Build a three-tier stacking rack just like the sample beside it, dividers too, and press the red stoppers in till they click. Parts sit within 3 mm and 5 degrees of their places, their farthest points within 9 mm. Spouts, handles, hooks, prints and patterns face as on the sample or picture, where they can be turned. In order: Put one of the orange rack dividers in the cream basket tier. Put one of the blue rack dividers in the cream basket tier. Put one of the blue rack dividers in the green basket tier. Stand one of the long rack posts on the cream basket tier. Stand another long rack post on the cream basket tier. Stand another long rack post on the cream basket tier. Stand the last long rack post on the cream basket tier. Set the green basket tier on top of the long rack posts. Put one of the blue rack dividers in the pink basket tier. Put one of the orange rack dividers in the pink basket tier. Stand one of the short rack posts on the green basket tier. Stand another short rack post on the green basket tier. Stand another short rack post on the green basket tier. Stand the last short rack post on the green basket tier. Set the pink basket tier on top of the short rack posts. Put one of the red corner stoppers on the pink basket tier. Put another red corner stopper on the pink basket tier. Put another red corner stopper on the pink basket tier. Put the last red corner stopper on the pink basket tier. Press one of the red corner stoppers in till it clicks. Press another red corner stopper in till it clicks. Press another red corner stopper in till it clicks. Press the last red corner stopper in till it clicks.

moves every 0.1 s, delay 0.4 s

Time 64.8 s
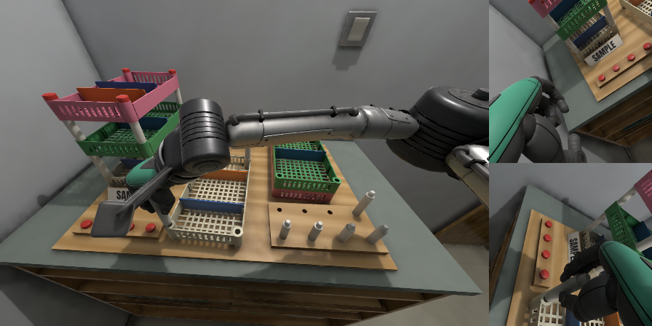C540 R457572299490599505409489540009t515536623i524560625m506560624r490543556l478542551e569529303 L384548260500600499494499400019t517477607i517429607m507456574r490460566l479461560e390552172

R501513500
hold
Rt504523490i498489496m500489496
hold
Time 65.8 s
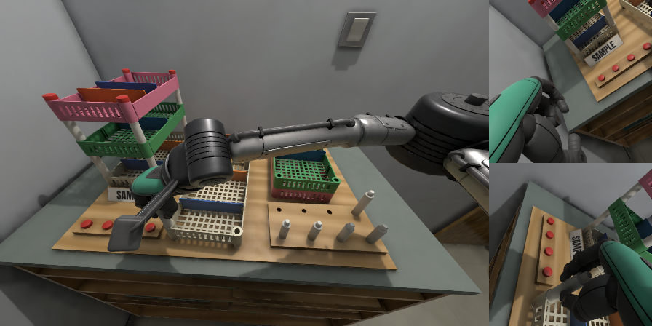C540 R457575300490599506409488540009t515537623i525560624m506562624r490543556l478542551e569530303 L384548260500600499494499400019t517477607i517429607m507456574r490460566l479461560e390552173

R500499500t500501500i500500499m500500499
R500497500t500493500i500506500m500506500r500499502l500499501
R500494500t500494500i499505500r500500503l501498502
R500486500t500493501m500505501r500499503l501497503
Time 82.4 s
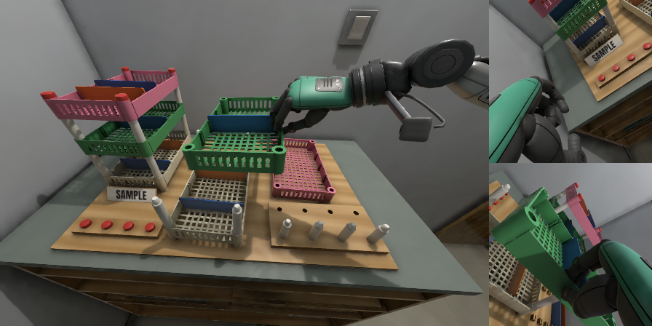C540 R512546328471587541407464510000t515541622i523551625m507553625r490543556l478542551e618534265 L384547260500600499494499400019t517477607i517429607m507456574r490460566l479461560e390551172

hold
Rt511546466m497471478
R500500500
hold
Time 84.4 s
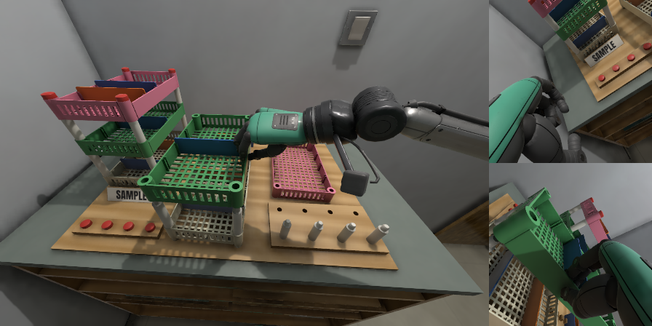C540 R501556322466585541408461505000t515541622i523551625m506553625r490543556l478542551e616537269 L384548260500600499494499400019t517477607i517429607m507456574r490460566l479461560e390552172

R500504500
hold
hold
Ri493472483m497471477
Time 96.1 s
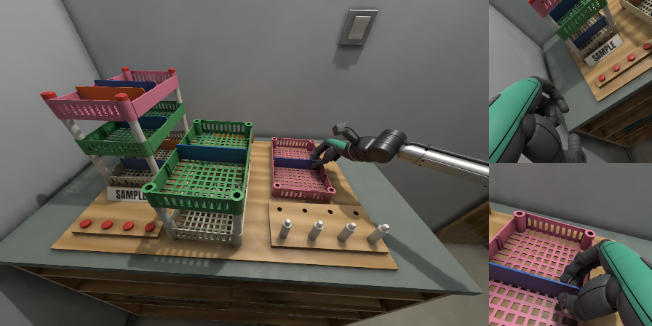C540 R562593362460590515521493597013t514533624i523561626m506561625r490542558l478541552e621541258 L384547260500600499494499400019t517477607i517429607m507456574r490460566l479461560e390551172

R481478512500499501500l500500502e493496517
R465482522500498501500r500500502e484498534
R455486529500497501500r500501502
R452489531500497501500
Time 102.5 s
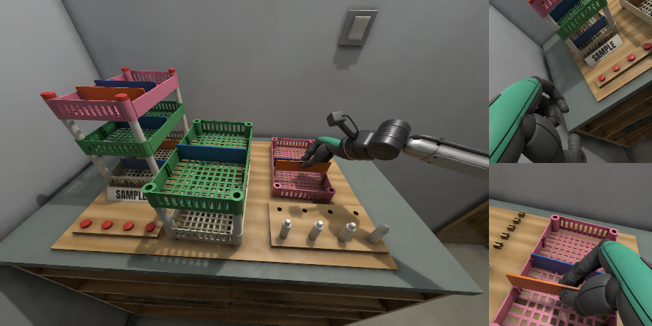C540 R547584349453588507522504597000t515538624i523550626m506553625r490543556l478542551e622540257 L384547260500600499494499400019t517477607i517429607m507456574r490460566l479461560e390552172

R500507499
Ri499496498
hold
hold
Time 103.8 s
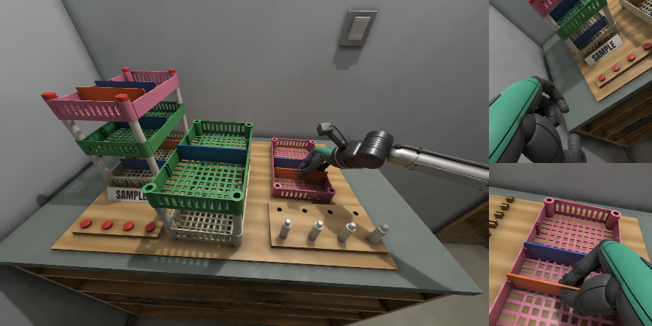C540 R547594349453588505525508596000t515538624i523550626m507553625r490543556l478542551e621541259 L384548260500600499494499400019t517477607i517429607m507456574r490460566l479461560e390552172

Rt501495499i501509500m500506500r500499501l500499501
Ri500510500r500499502
Rt500497500i500508499r500498506l501498505
Rt500501500i500503499r500499504l501499503
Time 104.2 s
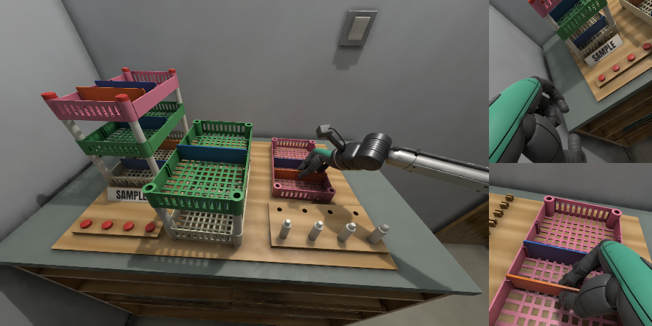C540 R547594349453588505525508596003t514536625i523552626m506556625r490543556l478542551e621541259 L384548260500600499494499400019t517477607i517429607m507456574r490460566l479461560e390552172

R500499500r500497504l501499506
R500494500t500501500r500498503
R500489500r500499503l500499504
R500485500501500500500r500500502l500500502
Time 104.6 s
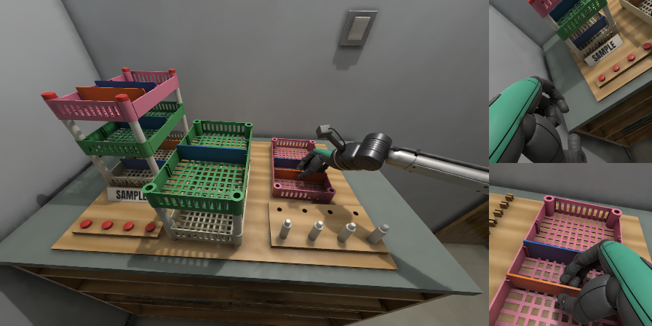C540 R547594349453588505525508596014t515531624i523561626m506560625r490541560l478540554e621541259 L384548260500600499494499400019t517477607i517429607m507456574r490460566l479461560e390552172

R500486499501500499500r500500502
R500491499r500501501
Rr500501501
Rr500501501
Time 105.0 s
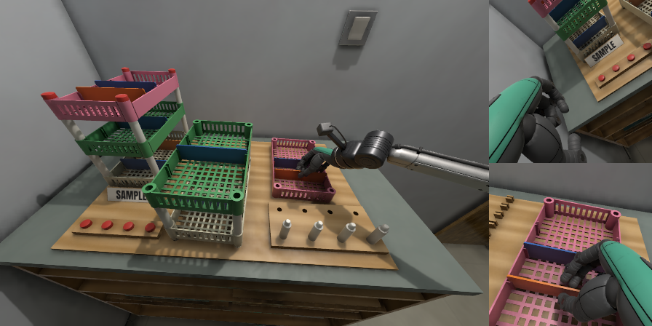C540 R547591349453588506526507596013t515533624i524560625m506560625r490539564l479539559e621540259 L384548260500600499494499400019t517477607i517429607m507456574r490460566l479461560e390552172

hold
hold
R500497500 L500498500e501495497
R500491500501500500500e500497499 L500492499501500500500e505481489
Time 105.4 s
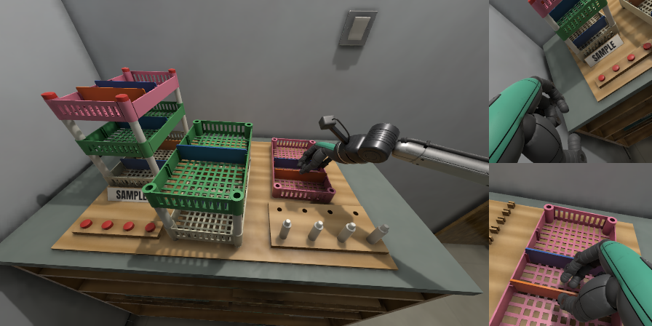C540 R547589349454589506526507596013t515533624i524560625m506560625r490540566l479539560e621540259 L384548260500600499494499400019t517477607i517429607m507456574r490460566l479461560e390552172

R500483500e499493498 L500484498e507467484
R500477499e499488497 L500477498e507458484
R500472499e498485497 L500473499e503457488
R500474499e498485498 L500475499e502460490
R500476500e498483498 L500476500e502464491
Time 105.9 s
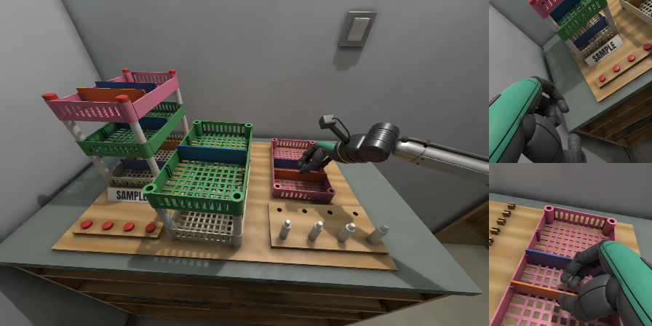C540 R547587349454589507526506597013t515533624i524560625m506560625r490540566l479539560e621540258 L384547260500600500494500400019t517477607i517429607m507456574r490460566l479461560e392546169

R500479501e498483498 L500479501e501467493
R500479501e498483498 L500478501e501467494
R500478500e498483498 L500477501e501467494
R500479500e498484498 L500479500e501469495
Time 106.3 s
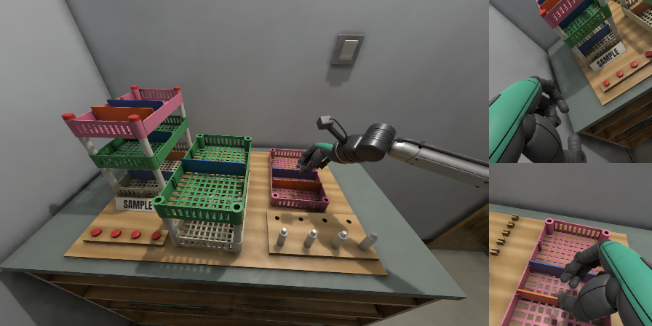C538 R546587353454589507526506597013t515533624i524560625m506560625r490540566l479539560e620544262 L383547264500600500494500400019t517477607i517429607m507456574r490460566l479461560e392540170

R500479500e498485498 L500478500e501469495
R500479501e497485499 L500478500e501468495
R500480500e497486499 L500478501e501466495
R500483500e497487498 L500482501e502467495
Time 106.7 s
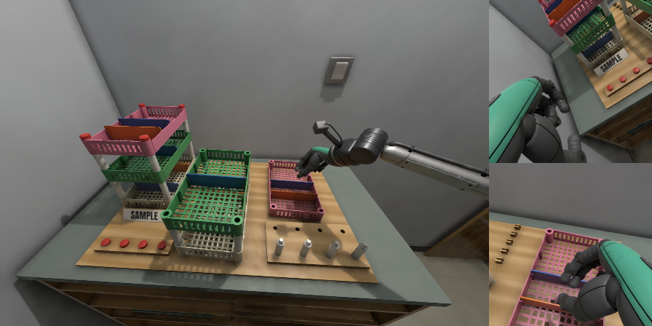C536 R546589357454589507526506597013t515533624i524560625m506560625r490540566l479539560e619549265 L383548268500600500494500400019t517477607i517429607m507456574r490460566l479461560e392538171

R500488500e497492498 L500488501e503472495
Re498499499 Le503482496
R500501500
hold
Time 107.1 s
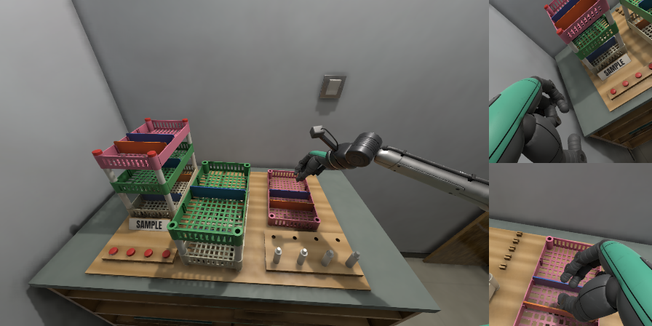C535 R546590360454589507526506596013t515533624i524560625m506560625r490540566l479539560e617552267 L383549271500600500494500400019t517477607i517429607m507456574r490460566l479461560e392534172

hold
hold
Rt500499500i500501500m500502500
R498500496501496499500t500494500i500507500m500507500
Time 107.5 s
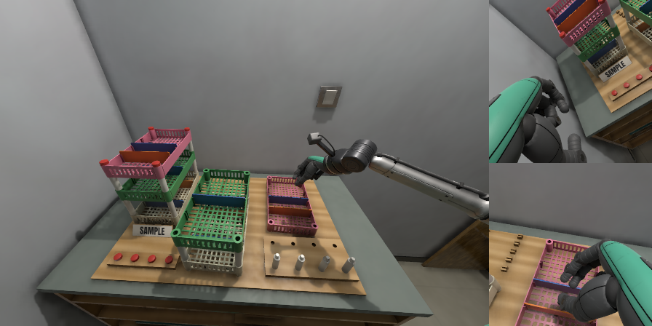C534 R546593361454589506526506596013t515533624i524560625m506560625r490540566l479539560e616556268 L383552272500600500494500400019t517477607i517429607m507456574r490460566l479461560e393535172

R496502492502492498500t500493500i500508500m500508500
R494505486503487497500
R492507482504483497500m500502500
R490508480505481496500
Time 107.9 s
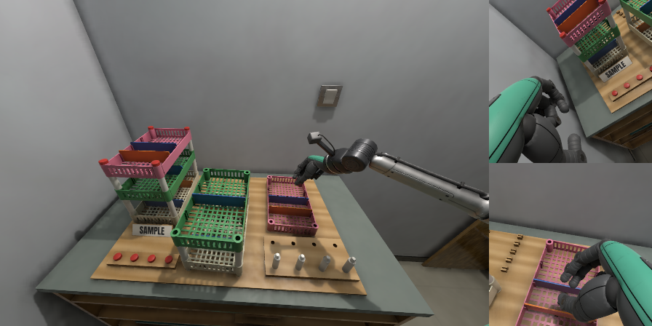C534 R545593361454589506524506597017t515531624i524562625m506563625r490540566l479539560e617556268 L383552272500600500494500400019t517477607i517429607m507456574r490460566l479461560e393534171

R490508480505481496500
R490508480505481496500
R490507480505481496500 L500499500499500500500
R490508479505480496500
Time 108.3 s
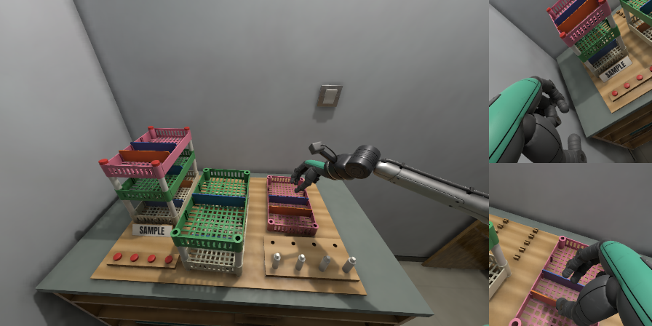C534 R542596353458591501499499600028t515526624i524569625m507568625r490540566l479539560e619554264 L383552272500600500494500400019t517477607i517429607m507456574r490460566l479461560e393534172

R490508479505480496500
R490508480505481496500
R490507480505481496500
R490508479505481496500
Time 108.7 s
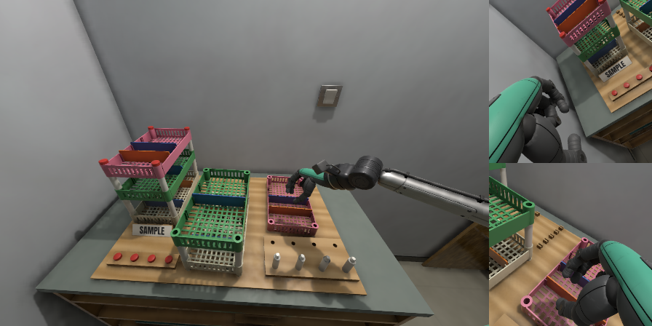C534 R538600344464593497472493596028t515526624i524569625m507568625r490540566l479539560e620552261 L383551272500600499494499400019t517477607i517429607m507456574r490460566l479461560e392534172

R490508479505480496500
R490508480505480496500
R490508480505480496500
R490508479505481496500
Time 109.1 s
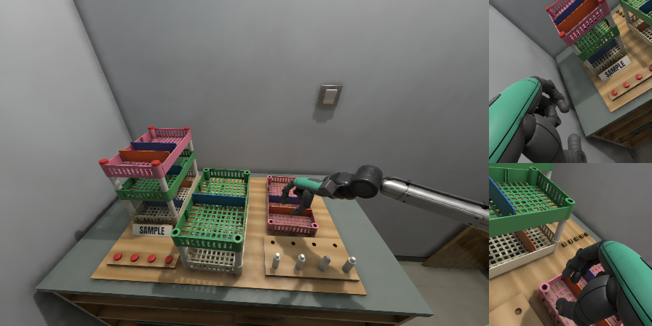C534 R535602337470595495450489586028t515526624i524569625m507568625r490540566l479539560e621552259 L383551272500600499494499400019t517477607i517429607m507456574r490460566l479461560e392534172

R490508479505481496500
R490508479505481495500
R490508479505480495500
R490508479505480496500
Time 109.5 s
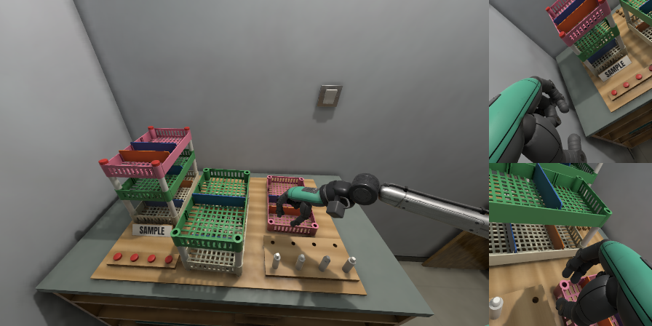C534 R531606329477597495428487568028t515526624i524569625m507568625r490540566l479539560e621552259 L383551272500600499494499400019t517477607i517429607m507456574r490460566l479461560e392534172

R490508479505481496500
R490508479505481496500
R490508480505481496500
R492507484504485497500
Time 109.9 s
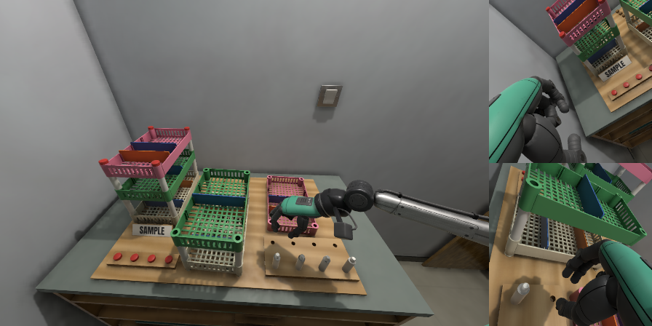C534 R526610319485599497410488541028t515526624i524569625m507568625r490540566l479539560e620554260 L383551272500600499494499400019t517477607i517429607m507456574r490460566l479461560e392534172

R494504488502489498500
R497502493501494499500
L500500500
hold
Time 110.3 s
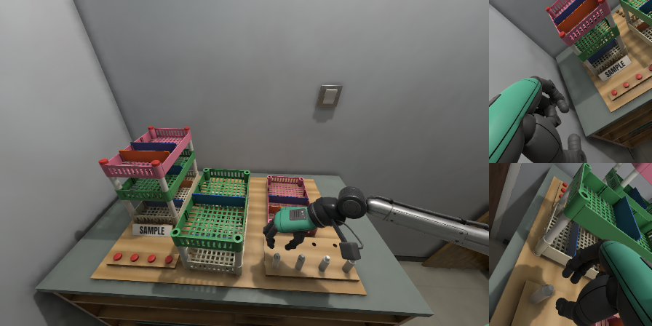C534 R523613312491600500402491518028t515526624i524569625m507568625r490540566l479539560e619557261 L383551272500600499494499400019t517477607i517429607m507456574r490460566l479461560e392534172

hold
R500508501500500499500
R499517501
R499526500
R500528500
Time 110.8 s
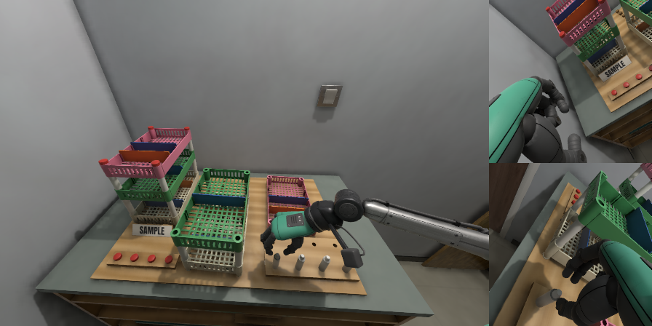C534 R522613311491600501401491515028t515526624i524569625m507568625r490540566l479539560e619558262 L383552272500600499494499400019t517477607i517429607m507456574r490460566l479461560e392534172

R500527500
R501522500
R500513500e499502502
R500505500
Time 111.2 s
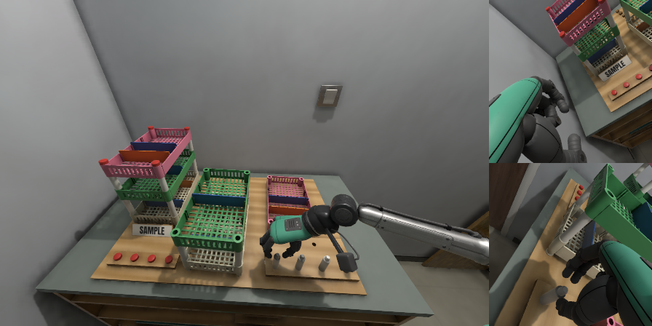C534 R522622311492600500401492514028t515526624i524569625m507568625r490540566l479539560e617561262 L383552272500600499494499400019t517477607i517429607m507456574r490460566l479461560e392534172

hold
Rt500503500i500499500m500498500
Rt500509500i500493500m500492500
Rt500508500i500490500m500489500
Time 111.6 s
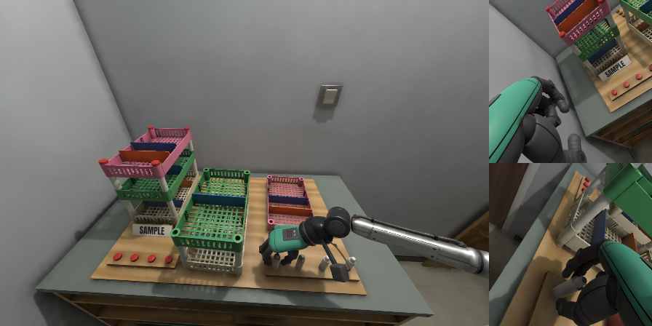C534 R522628311492600501401492514028t515526624i524569625m507568625r490540566l479539560e617563263 L382551272500600499494499400019t517477607i517429607m507456574r490460566l479461560e392534172

Rt500504500i500491500m500495500
Rt500499500i500496500m500496500
Rt501511497i499498499m500497498r500500499l500500499
Rt503522492i499495497m499492496r500500497l500500497
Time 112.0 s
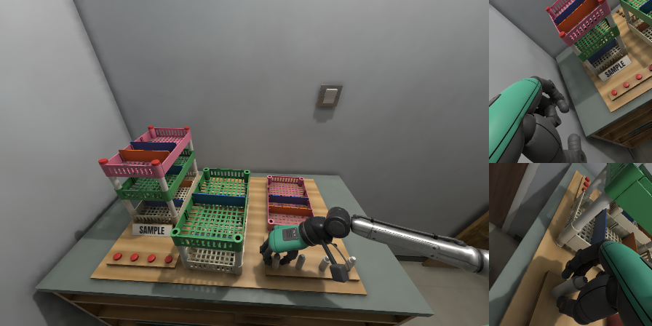C534 R522628311492600501401492514015t515532624i524563625m507562625r490540566l479539560e617563263 L383551272500600499494499400019t517477607i517429607m507456574r490460566l479461560e392534172

Ri499494497l501500497
R500498500t502520493i498491497m499491496r500500497
R499489500i498489497m500490496r500500497l501501498
R498478502l501500498
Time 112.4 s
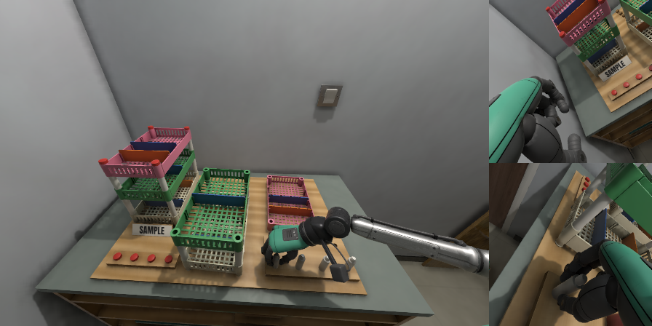C534 R522628311492600501401492514011t515535624i524562625m506559625r490540564l478539558e617563263 L383551272500600499494499400019t517477607i517429607m507456574r490460566l479461560e392534172

R493466508500502500500t502519493i498488496r500500497l500500498
R487457514500503500500t502521492r500500497l500500498
R483451518500503500500l500500498
R482450519499503500500r500501498l500501498
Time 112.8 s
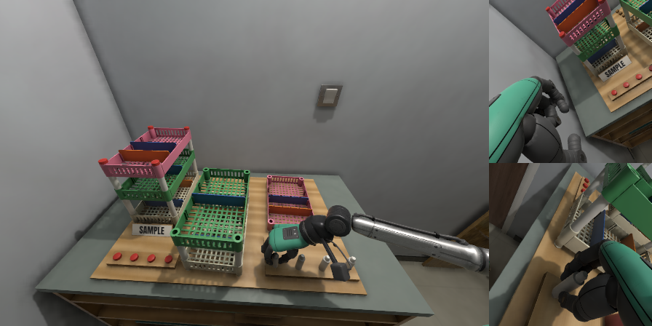C534 R522623311492600501401492515010t515535624i524561625m507559625r490540561l479540555e617561263 L383551272500600499494499400019t517477607i517429607m507456574r490460566l479461560e392534172

R483450519499504500500
R483450519500504500500t502522491i498488496m499490495r499501499l500501498
R483450519501503500500t502523491m499489495r499501499
R482451519500503500500l500501499e481492529
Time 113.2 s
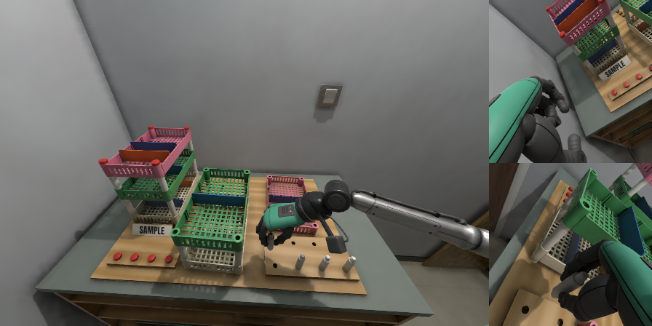C534 R516606318492600501402492519010t515535624i524561625m507559625r491540558l479540553e614561269 L383551272500600499494499400019t517477607i517429607m507456574r490460566l479461560e392534172

R479454522500504500500i498487495r500501499
R475460527500504500500
R470472533500504500500
R466483538500504500500t503524490r500501499
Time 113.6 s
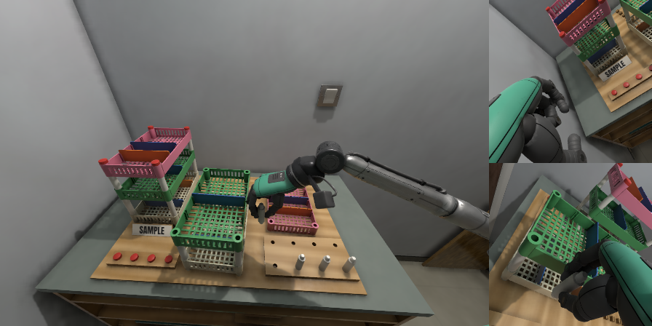C534 R509585325492600501403492523010t515535624i524561625m506558625r490541557l478541551e607560281 L383551272500600499494499400019t517477607i517429607m507456574r490460566l479461560e392534172

R463495541501504500500t503526489i498487495m499488494
R462503542501504501500
R462507542501504501500
R463508541501504501500
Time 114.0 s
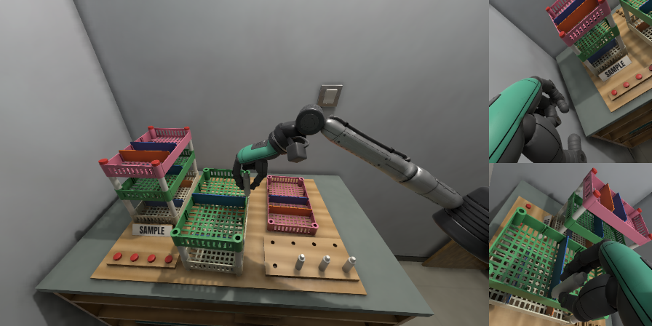C534 R498573338493600501405493529010t515535624i524561625m506558625r490542556l478542551e593557294 L383551272500600499494499400019t517477607i517429607m507456574r490460566l479461560e392534172

R463508541501504500500t503524490i496485495m500490496
R463508542501504500500
R463508542502504500500
R465508540502503501500
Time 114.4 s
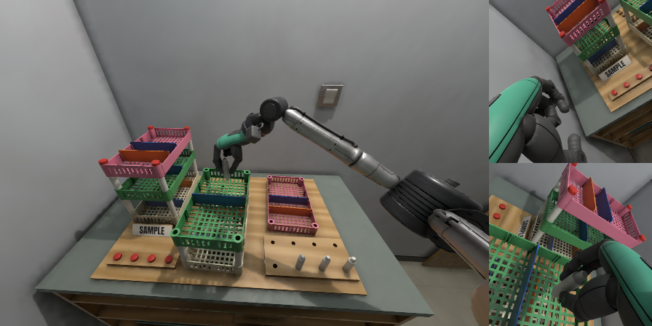C534 R480575357493600501406493534008t515536623i525561625m505557624r490543556l478542551e574556304 L383551272500600499494499400019t517477607i517429607m507456574r490460566l479461560e392534172

R473510531502503501500
R483511520
R493509510
hold
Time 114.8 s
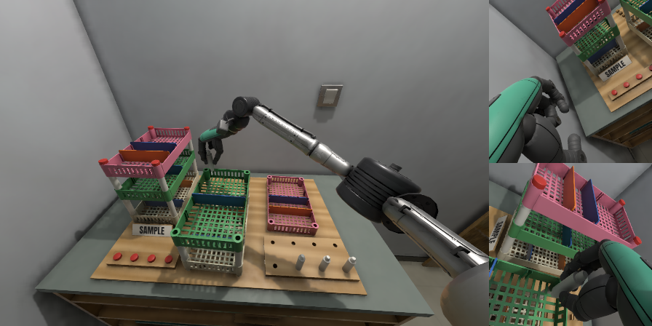C534 R468578371493600501408493538008t515536623i524562626m505556625r490543556l478542551e553552308 L383551272500600499494499400019t517477607i517429607m507456574r490460566l479461560e393534172

hold
Ri497484493m501491495
hold
R501501500500500501500t502521492i497485494m501493496
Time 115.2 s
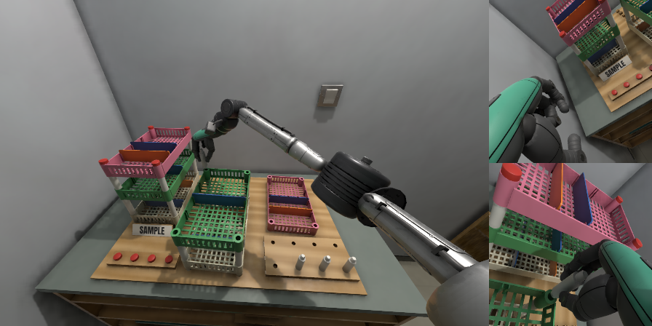C534 R463581376493600502408492539008t515536624i524562626m505556625r490543556l478542551e545550308 L383551272500600499494499400019t517477607i517429607m507456574r490460566l479461560e393534172

R503501500500500504500t501516494i497488496m500495497
R504504499500500506500e512507501
R503507499500500505500
R502510500500500503500
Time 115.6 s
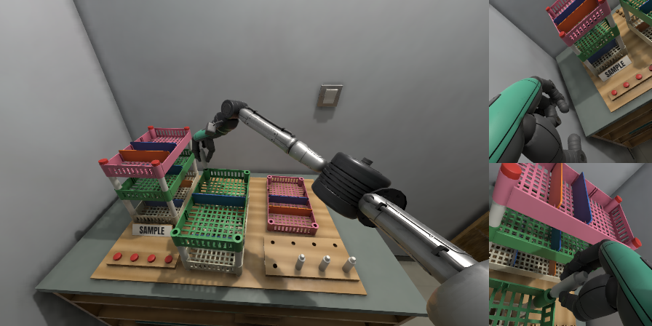C534 R463581377492600503409491540009t515536624i524561625m506557625r490543556l478542551e546551308 L383551272500600499494499400019t517477607i517429607m507456574r490460566l479461560e393534172

R501512500
R500513500
R500516500t501519493i497486495m500493497
R500516500t502521492i497484494m500492497
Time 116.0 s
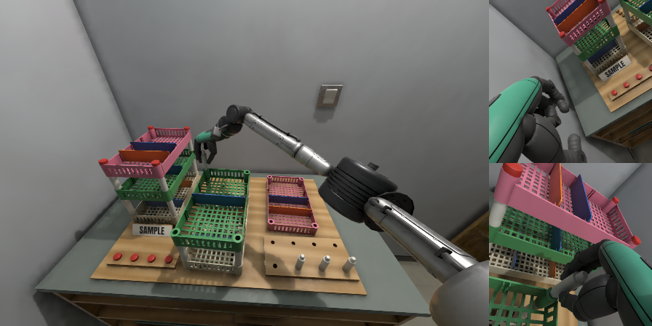C534 R464584377485599503409485540009t515536623i524562625m506557624r490543556l478542551e550554307 L382551272500600499494499400019t517477607i517429607m507456574r490460566l479461560e392534172

Rt502523490i497483493m500491496
hold
hold
R500506500t501512496i499491497m500495498
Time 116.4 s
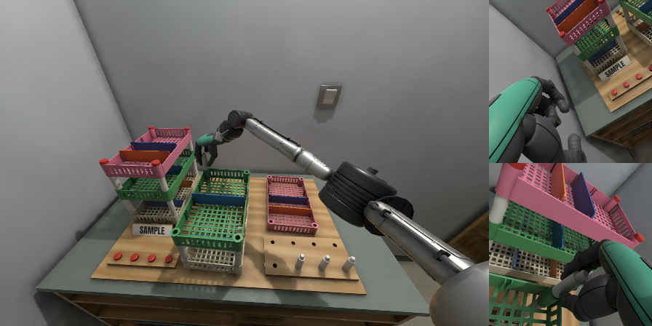C534 R464587377484599504409484540009t515536623i524562625m506557624r490543556l478542551e550556308 L382551272500600499494499400019t517477607i517429607m507456574r490460566l479461560e392534172

R500502500t500499500i500500501m500500501
R500502500i500501500m500501500
R500502500t500498500i499501500m500502500
Rt500498500i499502499m500503499
Rt500497500i500502500m500503500
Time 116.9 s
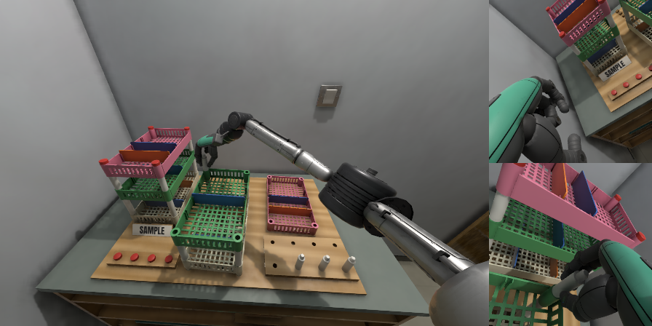C534 R464586377485599504409485540009t514536623i524562625m506557624r490543556l478542551e550556307 L382551272500600499494499400019t517477607i517429607m507456574r490460566l479461560e392534172

Ri500502500m500503500
Rt500497500i500503500m500504500r500500501
R500497500t501494501i500504500m500508501r500497503l500499501
R500494500t501495501i500501500m500505501r500498506l501498505
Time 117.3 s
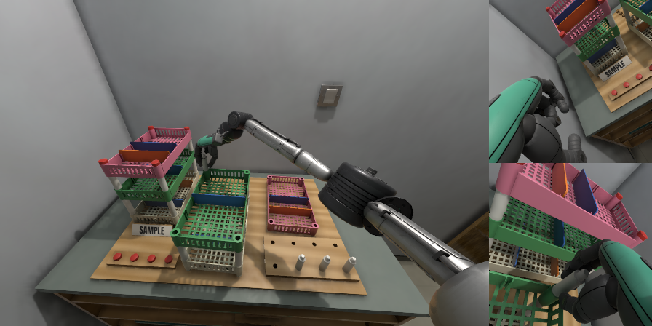C534 R464587376485599503409486540014t514533623i524565625m506560624r490543556l478542551e550556307 L383551272500600499494499400019t517477607i517429607m507456574r490460566l479461560e392534172

R500485500r500499504l500499504
R501474500500499500500t500498500m500501500r500500503l500499503
R502458499t500499500r500500502l500499504
R505450496500498499500
